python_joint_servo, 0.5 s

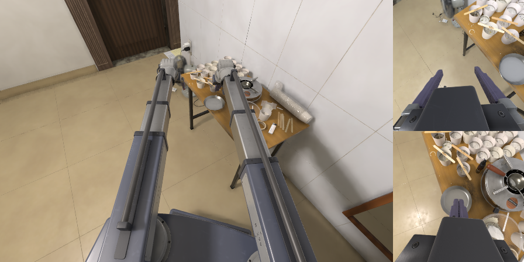R joints -19 160 172 0 -62 0, 846 109 134, 44 16 -88, 33 -94 0, 1. L joints 13 114 137 0 -60 0, 802 341 138, 49 11 -87, 22 -97 0, 80. Torso joints 456. Camera 33 20 799, 59 15 -79, 25 -97 0
right.servo_j([-0.336, 0.160, 0.172, 0.002, -1.084, -0.002])
right.gripper.move(0.001)
left.servo_j([0.221, 0.114, 0.137, -0.006, -1.045, 0.003])
left.gripper.move(0.080)
torso.move(0.456)

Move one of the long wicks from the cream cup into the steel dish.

right.servo_j([-0.343, 0.162, 0.174, 0.004, -1.086, -0.006])
right.gripper.move(0.000)
left.servo_j([0.220, 0.113, 0.137, -0.006, -1.046, 0.004])
